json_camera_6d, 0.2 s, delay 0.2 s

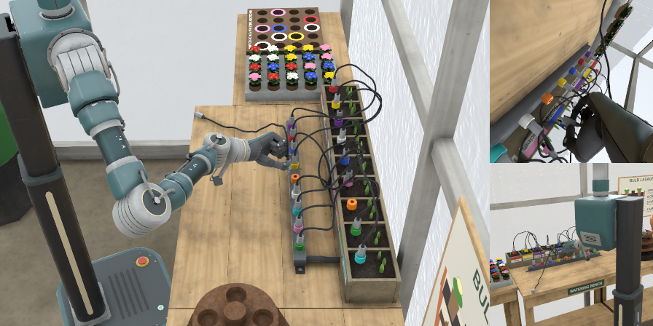R 128 -1 1605, 93 37 -8, 27 -50 82, 2, tips 18 36 106, 19 60 106, 6 45 63, -10 43 56, -22 42 51. Base. Camera 1192, -3 -74 -67
{"arm": {"position": [0.128, -0.001, 1.605], "rotation": [-0.260, 0.784, 0.564, 0.274, -0.500, 0.821], "gripper": 0.002, "thumb": [0.018, 0.036, 0.106], "index": [0.019, 0.060, 0.106], "middle": [0.006, 0.045, 0.063], "ring": [-0.010, 0.043, 0.056], "little": [-0.022, 0.042, 0.051]}, "base": [0.000, 0.000, 0.000]}

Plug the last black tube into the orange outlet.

{"arm": {"position": [0.145, 0.005, 1.622], "rotation": [-0.261, 0.661, 0.704, 0.230, -0.665, 0.710], "gripper": 0.000, "thumb": [0.021, 0.046, 0.101], "index": [0.020, 0.051, 0.102], "middle": [0.006, 0.045, 0.062], "ring": [-0.011, 0.044, 0.055], "little": [-0.022, 0.042, 0.051]}, "base": [0.000, 0.000, 0.000]}
